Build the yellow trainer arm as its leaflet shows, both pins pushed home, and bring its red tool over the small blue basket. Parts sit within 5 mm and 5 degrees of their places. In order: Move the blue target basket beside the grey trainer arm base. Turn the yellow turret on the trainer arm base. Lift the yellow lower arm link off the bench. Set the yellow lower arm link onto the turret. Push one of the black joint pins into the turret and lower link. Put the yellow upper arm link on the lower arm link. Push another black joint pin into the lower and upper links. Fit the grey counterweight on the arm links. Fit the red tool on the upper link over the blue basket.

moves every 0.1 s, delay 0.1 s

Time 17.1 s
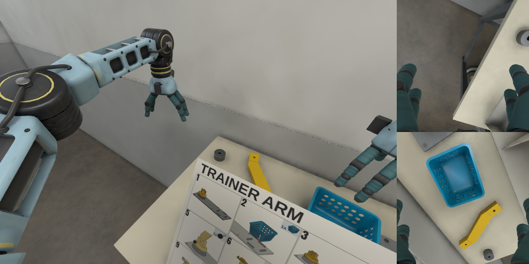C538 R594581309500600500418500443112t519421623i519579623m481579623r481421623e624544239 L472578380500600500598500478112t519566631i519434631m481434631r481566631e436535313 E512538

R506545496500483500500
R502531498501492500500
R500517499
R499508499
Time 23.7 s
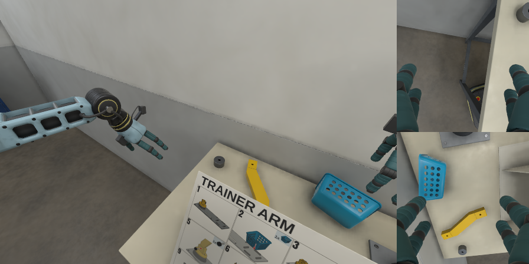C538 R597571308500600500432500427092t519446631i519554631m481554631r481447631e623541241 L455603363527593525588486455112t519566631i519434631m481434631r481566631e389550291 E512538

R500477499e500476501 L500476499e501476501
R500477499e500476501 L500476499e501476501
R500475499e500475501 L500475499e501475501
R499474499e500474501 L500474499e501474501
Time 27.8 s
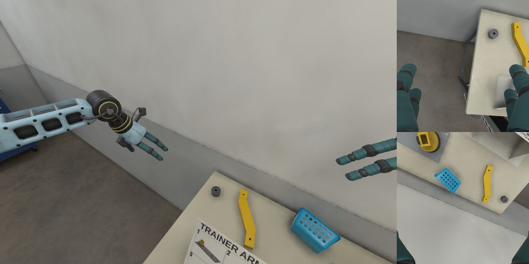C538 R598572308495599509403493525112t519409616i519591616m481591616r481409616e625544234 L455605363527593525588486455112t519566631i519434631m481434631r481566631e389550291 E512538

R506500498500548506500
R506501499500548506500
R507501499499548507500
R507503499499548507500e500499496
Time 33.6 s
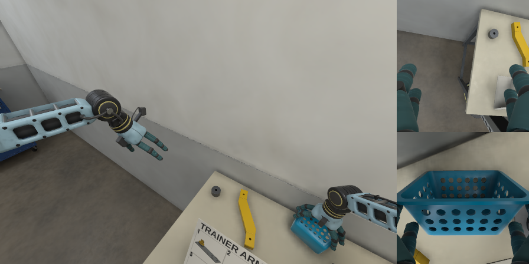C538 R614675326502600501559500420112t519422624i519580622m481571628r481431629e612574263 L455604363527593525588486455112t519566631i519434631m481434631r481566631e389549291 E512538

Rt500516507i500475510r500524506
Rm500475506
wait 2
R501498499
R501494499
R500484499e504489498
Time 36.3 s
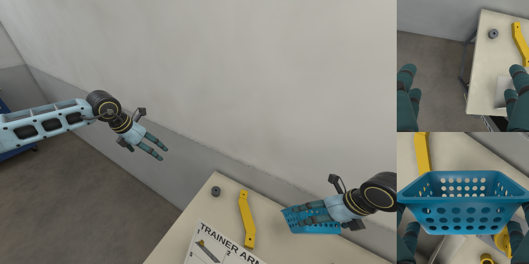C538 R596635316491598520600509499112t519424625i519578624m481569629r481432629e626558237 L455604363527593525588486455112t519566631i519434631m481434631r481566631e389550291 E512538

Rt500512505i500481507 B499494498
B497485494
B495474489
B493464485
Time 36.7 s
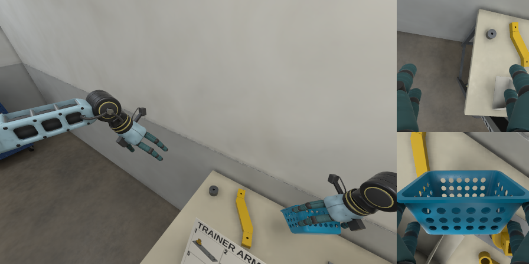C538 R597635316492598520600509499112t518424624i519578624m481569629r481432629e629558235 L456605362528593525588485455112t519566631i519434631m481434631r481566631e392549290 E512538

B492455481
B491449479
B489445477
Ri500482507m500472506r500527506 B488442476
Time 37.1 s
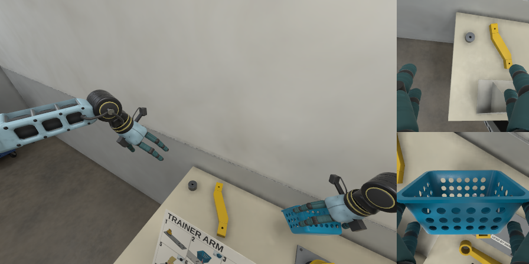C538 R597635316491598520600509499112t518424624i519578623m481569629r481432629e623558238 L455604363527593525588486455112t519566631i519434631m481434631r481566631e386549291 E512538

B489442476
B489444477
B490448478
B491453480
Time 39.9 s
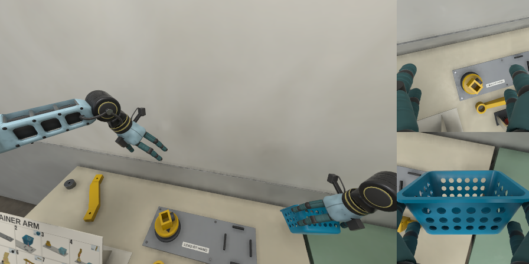C538 R596635316491598520600509499112t518424625i519578623m481569629r481433630e627558236 L455605363528593525588486455112t519566631i519434631m481434631r481566631e390550290 E512538

hold
hold
hold
Rr500530506
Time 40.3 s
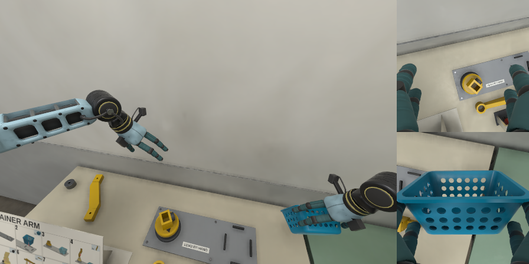C538 R596635317491598520600509499112t518424625i519578623m481569629r481433630e626558237 L455604363527593525588486455112t519566631i519434631m481434631r481566631e389550291 E512538

R498499499
hold
hold
hold
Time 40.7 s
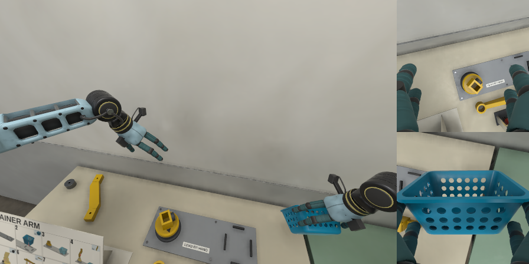C538 R596635316491598520600509499112t518424625i519578623m481569629r481433630e626558237 L455605363527593525588486455112t519566631i519434631m481434631r481566631e390550291 E512538

R500501499 L500501499
R500507499e500508502 L500507499e501507501
R500515499e500517501 L500516499e501516501
R500524499e500525501 L500524499e501525501
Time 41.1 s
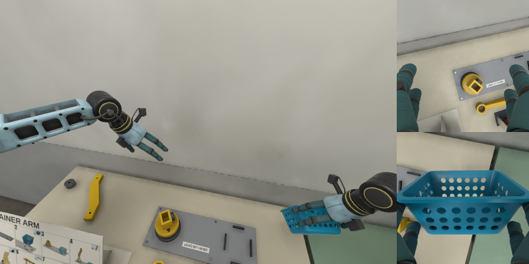C538 R596635317491598520600509499112t518424625i519578623m481569629r481433630e626558237 L455605363527593525588486455112t519566631i519434631m481434631r481566631e389549291 E512538

R500530499e500528502 L500529499e501528501
R500533499e499529503 L499532499e501529501
R500530498e500528502 L499531498e501528501
R499526498e500527501 L500527498e501528501
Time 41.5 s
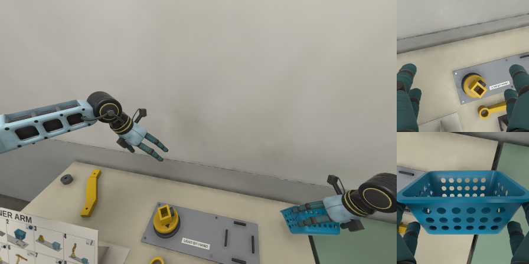C538 R596637317491598520600509499112t518424625i519578623m481569629r481433630e626557237 L455606363527593525588486455112t519566631i519434631m481434631r481566631e389548291 E512538

R499519499e500525500 L500519498e501525501
Re500516500 L500510499e501516501
R500503499 L499503499
hold
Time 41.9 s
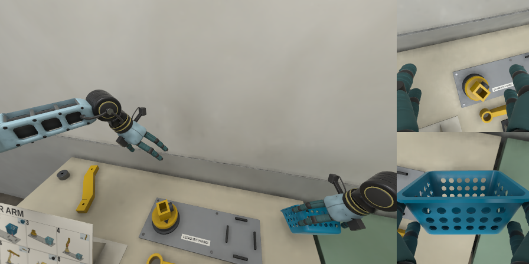C538 R596635316491598520600509499112t518424625i519578623m481569629r481433630e626557237 L455604363527593525588486455112t519566631i519434631m481434631r481566631e389549291 E512538

hold
E497507
L500500499 E487528
E474554
E465572
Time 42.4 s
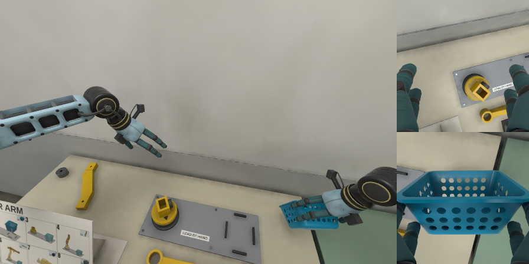C541 R594634320491598520600509502112t518424625i519578623m481569629r481433630e626556241 L451603362527593526589486457112t519566631i519434631m481434631r481566631e388548288 E511541

E467568
E478545
hold
hold
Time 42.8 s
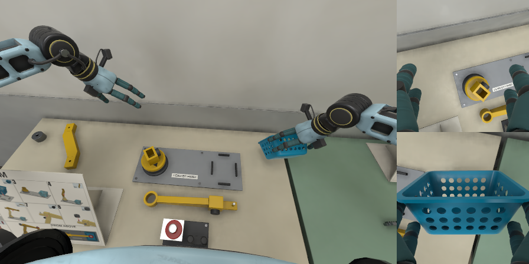C556 R582630333488598518599509514112t518424625i519578623m481569629r481433630e624552259 L436599358523593529594486469112t519566631i519434631m481434631r481566631e382544277 E504555

hold
hold
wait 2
R495499497502499501500
R488498494506498504500
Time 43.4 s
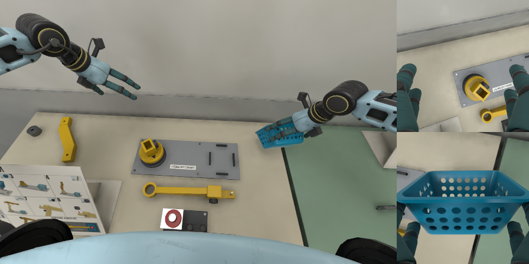C557 R581629335488598518598509515112t518424625i519578623m481569629r481433630e624552261 L434599357523593529594486470112t519566631i519434631m481434631r481566631e381544275 E503557

R473498489514495508500
R458498485522492513500
R447502483530486517500
R444505484535481518500
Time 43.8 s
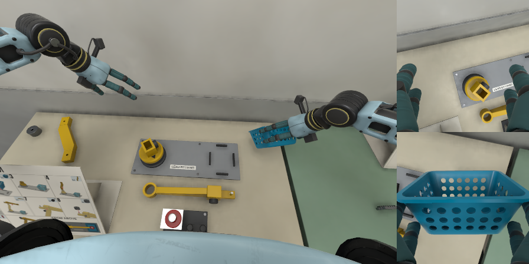C557 R570629332476591535596516525112t518424625i519578623m481569629r481433630e626554252 L434599357523593529594486470112t519566631i519434631m481434631r481566631e381544275 E503557

R449509486535477517500t501509504m500469507
R455512488533474515500
R462517490530470513500
R467520490527467512500
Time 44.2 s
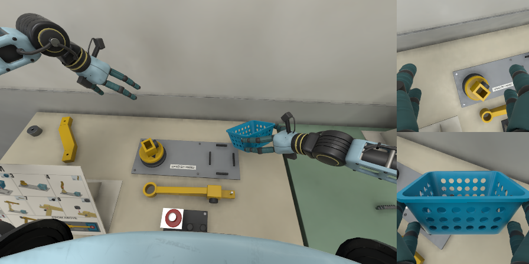C557 R552632329448563557581515557112t519424625i519578624m481569629r481433630e626560250 L434599357523593529594486470112t519566631i519434631m481434631r481566631e381544276 E503557

R471524493525463513500e489527526
R475526496523461514500
R480530497517460516500
R485531498512462517500
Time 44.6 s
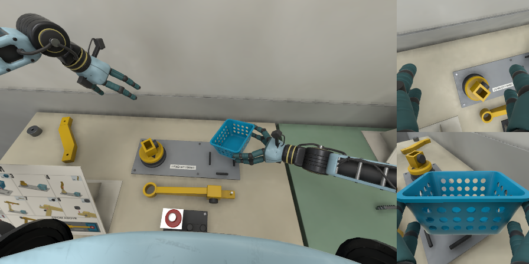C557 R541640327416536541545503589112t519424625i519578624m481569629r481433630e620570262 L434599357523593529594486470112t519566631i519434631m481434631r481566631e381544276 E503557

R490532499507469515500
R493531499503477512500
R496527499501487507500
R497522498
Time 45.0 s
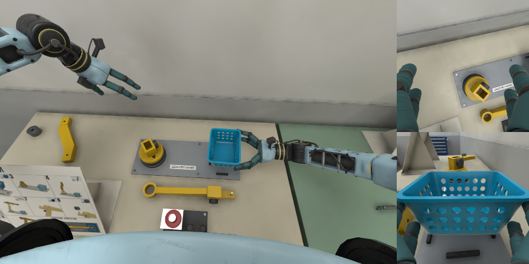C557 R537650326402518511511500599112t519424625i519578624m481569629r481433630e609581274 L434599357523593529594486470112t519566631i519434631m481434631r481566631e381544275 E503557

R499514498
R500507499
hold
hold
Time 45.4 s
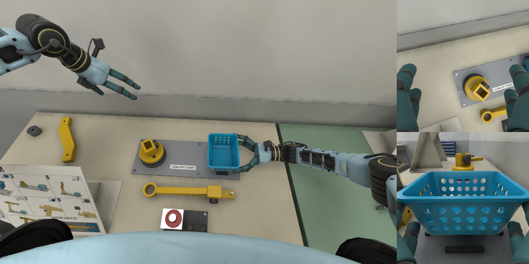C557 R537656326401515506506500600112t519424625i519578624m481569629r481433630e603587277 L434599357523593529594486470112t519566631i519434631m481434631r481566631e381544275 E503557

R500500499
hold
hold
R501501499500500501500
R502503499500499502500
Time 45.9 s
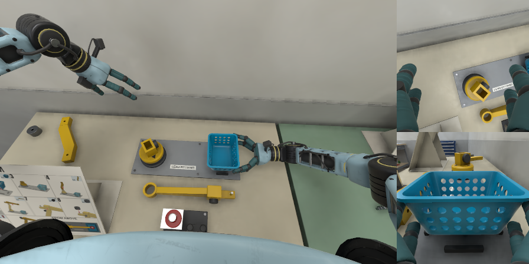C557 R537656326401516506506500600112t519424625i519578624m481569629r481433630e603587277 L434599357523593529594486470112t519566631i519434631m481434631r481566631e381544275 E503557

R503505499500499503500
R503505499501499504500
R503505499
R501505499
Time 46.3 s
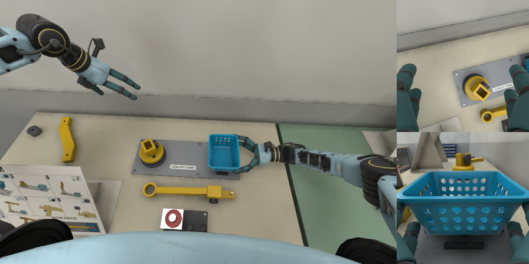C557 R538658326401512505505500600112t519424625i519578624m481569629r481433630e599591277 L434599357523593529594486470112t519566631i519434631m481434631r481566631e381544275 E503557

R500505499500500501500
R500504499t499509504
R500504499
R500504498
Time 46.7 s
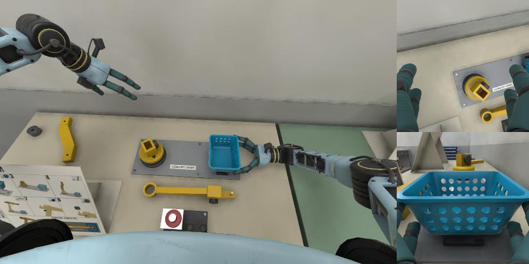C557 R538660326401511505505500600112t519424625i519578624m481569629r481433630e596593278 L434599357523593529594486470112t519566631i519434631m481434631r481566631e381544275 E503557

R500503498
R500503499
R500503499
hold
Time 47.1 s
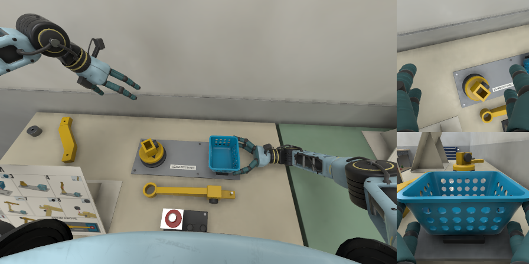C557 R538661326401511505505500600112t518424625i519578624m481569629r481433630e595594278 L434599357523593529594486470112t519566631i519434631m481434631r481566631e381544275 E503557

R500501499
hold
hold
hold
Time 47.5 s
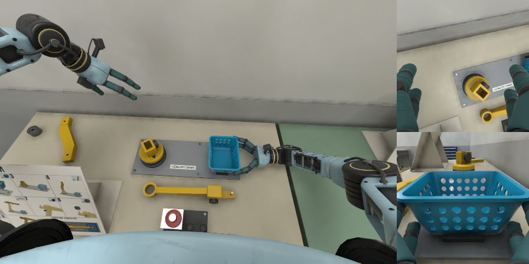C557 R538662326401511505505500600112t518424625i519578624m481569629r481433630e594594278 L434599357523593529594486470112t519566631i519434631m481434631r481566631e381544276 E503557

R500499499
hold
hold
hold
Rt500505502i500491504m500482505r500518505
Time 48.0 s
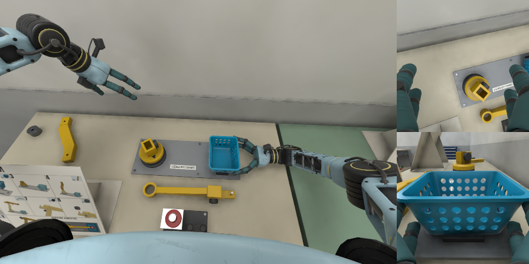C557 R538662326401511505505500600112t518424625i519578624m481569629r481433630e595594278 L434599357523593529594486470112t519566631i519434631m481434631r481566631e381544275 E503557

Rt500501500i500499501m500497501r500503501
Rt500498499i500502499m500502499r500498500
Rt500496498i500504498m500504498r500496499
Rt500491495i500508495m500511493r500490494
Rt500486491i500514491m500517489r500479486
Rt500493495i500508494m500514491r500483488
Rt500498499i500501499r500490493
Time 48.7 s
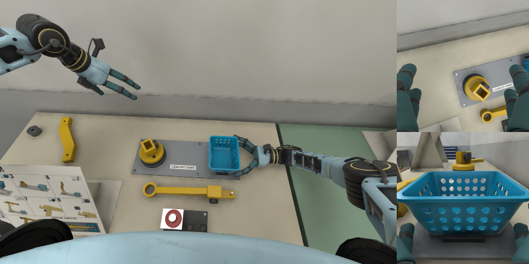C557 R538662326401511505505500600112t518414619i519587619m481579623r481422624e595594278 L434599357523593529594486470112t519566631i519434631m481434631r481566631e381544275 E503557

Rt500502501m500503498
hold
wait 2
R500497499 L503501495499502501500t500497500i500504500m500504500r500496500
R500492498 L507505490498504503500t500496501i500507502m500507502r500493502
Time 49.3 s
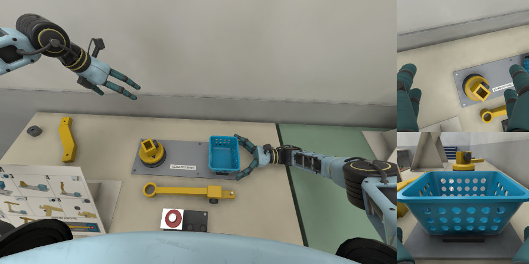C557 R538662326401511505505500600112t518414618i519588618m481587618r481413618e595594278 L434599357523593529594486470112t519566631i519434631m481434631r481566631e381544275 E503557

R501481498 L515512480496509507500t500486504i500521505m500521505r500478505
R501471499 L523521469494514511500t500496501i500507502m500507502r500493502
R501463499 L529531459491518513500t500489502i500518503m500517503r500483503
R501461499 L531540455489521514500t500502499i500497499m500497499r500503499
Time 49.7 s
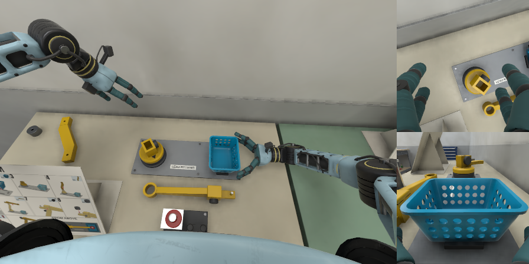C557 R538655326401511505505500600112t518414619i519588618m481587618r481413618e603587276 L440605349517596521591493459093t519557633i519447635m481447635r481552635e383544278 E503557

R501467498 L528548458489521514500t500494500i500509500m500509500r500491500
R500477499 L524553463489520512500t500508497i500486496m500487496r500513496e521506529
R500487499 L517553473491516509500e521508527
L510549482493512506500r500513497e518510522
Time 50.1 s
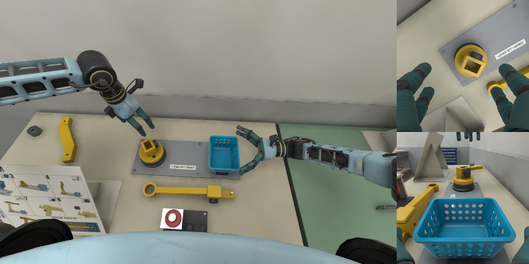C557 R538645326401511505505500600112t518414619i519588618m481587618r481413618e608581275 L448620336505600507580500440087t519554633i519451634m481451634r481549634e388545286 E503557

R500498499 L504538491496507503500
L501526495498503501500
L500514498
L500506498
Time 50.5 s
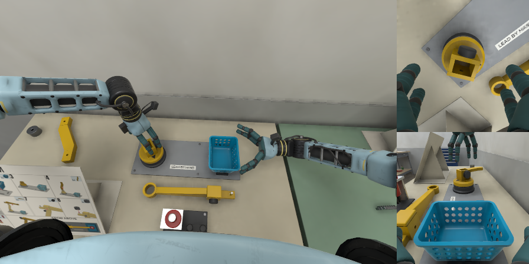C557 R538643326401511505505500600112t518414619i519588618m481587618r481413618e609580274 L451636331500600500572500431107t519562631i519438631m481439631r481561632e393549292 E503557

L500502499
hold
hold
hold
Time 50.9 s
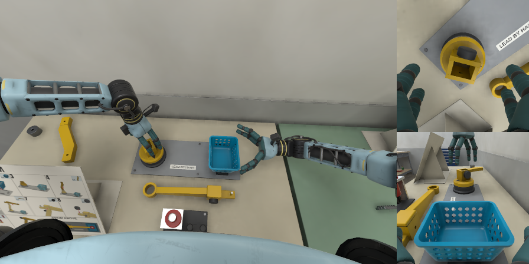C557 R538643326401511505505500600112t518414619i519588618m481587618r481413618e609580274 L451637332500600500573500431107t519562631i519438631m481439631r481562631e393549292 E503557

hold
hold
L499499498
hold
L500499498
L500499498
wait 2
L500502499
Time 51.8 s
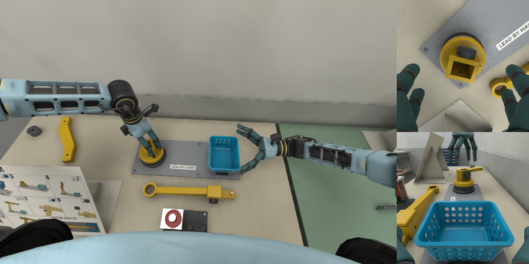C557 R538643326401511505505500600112t518414619i519588618m481587618r481413618e609580274 L451636331500600500573500431107t519562631i519438631m481439631r481562631e393549292 E503557

L500505499
L500512499
L499519499
L499526499
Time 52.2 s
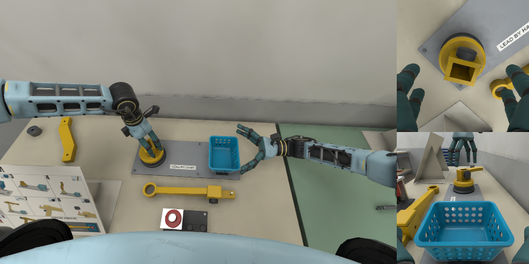C557 R538643326401511505505500600112t518414619i519588618m481587618r481413618e609580274 L451639331500600500573500431107t519562631i519438631m481439631r481562631e393550292 E503557

L499530499
L499532499
L500532499
L500530499
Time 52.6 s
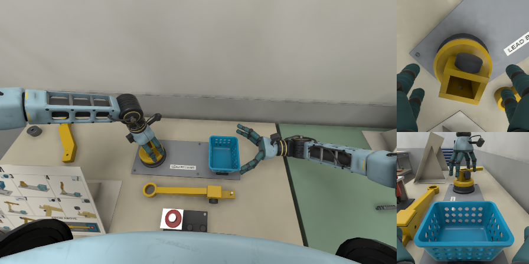C557 R538643326401511505505500600112t518414619i519588618m481587618r481413618e609580274 L451650331500600500573500431107t519562631i519438631m481439631r481562631e396555294 E503557

L500526499e510511507
L499519498
L500512499
L499506499
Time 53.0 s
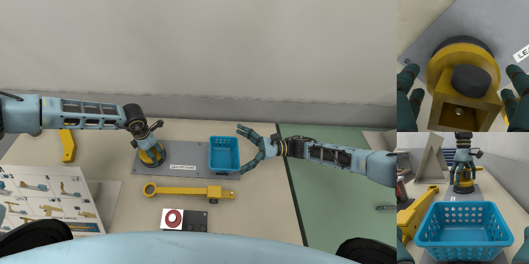C557 R538643326401511505505500600112t518414619i519588618m481587618r481413618e609581274 L450660331500600500573500431107t519562631i519438631m481439631r481562631e399559297 E503557

hold
hold
hold
Lt500487500i500511500m500512500r500489500
hold
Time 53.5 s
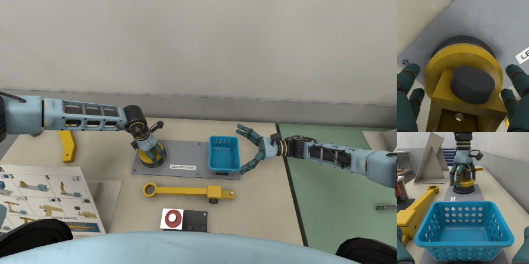C557 R538643326401511505505500600112t518414619i519588618m481587618r481413618e609581274 L450661331500600500573500431103t519559631i519440631m481440631r481560632e399560297 E503557

Lt500488500i500511500m500511500r500490500
Lt500502500i500510499m500501499r500490499
Lt500494501i500507501m500508501r500494501
Lt500483501i500522501m500524501r500479501
Lt500472499i500536499m500538498r500464499
L500499499t500471498i500539497m500541496r500460497
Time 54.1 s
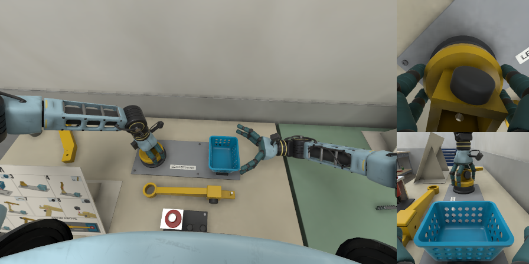C557 R538643326401511505505500600112t518414619i519588618m481587618r481413618e609581274 L450661331500600500572500431087t519551631i519449631m481448631r481551632e399560297 E503557

Li500539497
Lr500462497
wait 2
L500499499500498500500
L500499499500495500500
L500499499500488500500
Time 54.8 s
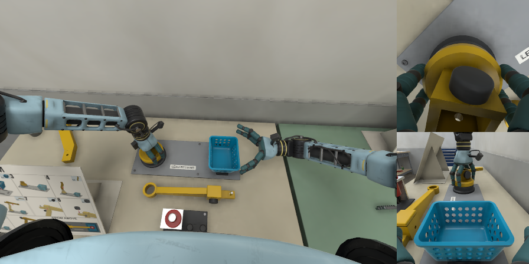C557 R538643326401511505505500600112t518414619i519588618m481587618r481413618e609581274 L451661331500600500573500432086t519551631i519448631m481448631r481550632e400560297 E503557

L500499499500482500500
L500499499500476500500
L500499499501471500500
L499499499501469500500
